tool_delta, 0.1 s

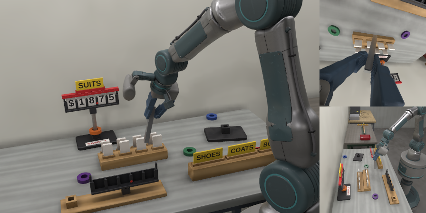R -55 517 1115, -32 87 38, -94 -24 -23, 15. Base. Camera 747, -1 40 92, 100 4 0

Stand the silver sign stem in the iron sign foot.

R473450502506498501485 B500500500
